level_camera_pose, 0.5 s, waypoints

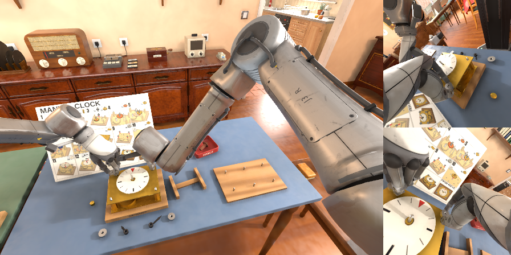R -149 540 476, -2 100 3, -20 -3 98, 8, tips 16 33 134, 17 67 135, 7 48 68, -11 46 60. L -288 540 437, 3 100 0, -97 3 25, 8, tips 16 -33 134, 17 -67 135, 7 -48 68, -11 -46 60. Base. Camera 638, 0 61 79, 100 0 0
R463635369498600503480497598008t500500500i500500500m500500500r500500500 L428635359503600500403503525008t500500500i500500500m500500500r500500500 B500500500

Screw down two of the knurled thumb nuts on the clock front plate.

R463635369503600503559496581000t501515496i502486495r500499501 L429635359501600496453504588000t501484495i503516495m500500501
